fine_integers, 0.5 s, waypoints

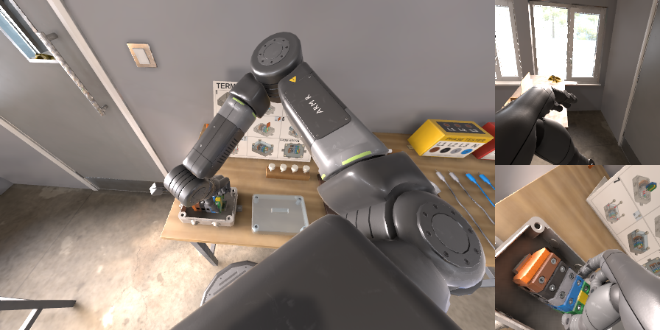R 327 -97 43, -25 -6 -97, 78 -60 -17, 30, tips 13 14 124, 17 75 125, 6 45 63, -11 43 56, -22 42 51. L 294 446 448, 74 -9 -66, -40 -86 -33, 96, tips 15 12 123, 21 -106 124, 4 -106 125, -13 -107 122, -28 -104 102. Base. Head -32 50. Camera 58 -39 553, 53 -34 -78, -54 -84 1
32653,-9662,4296,-27298,-13784,3951,3044,1272,1431,12409,1709,7462,12508,641,4489,6287,-1055,4329,5570,-2219,4203,5081,29389,44552,44779,-26338,7786,-12191,9600,1501,1195,12309,2111,-10564,12424,399,-10617,12530,-1257,-10691,12154,-2816,-10435,10223,0,0,0,-5646,8811

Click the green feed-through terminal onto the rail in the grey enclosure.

32377,-9724,4696,-27154,-14034,4084,1540,1464,2362,12260,1796,6650,12352,642,4445,6312,-1078,4361,5548,-2179,4199,5080,29378,44635,44787,-26327,7807,-12162,9600,1500,1195,12310,2111,-10563,12425,399,-10616,12531,-1257,-10691,12154,-2816,-10435,10223,15,2,5,-5638,8809
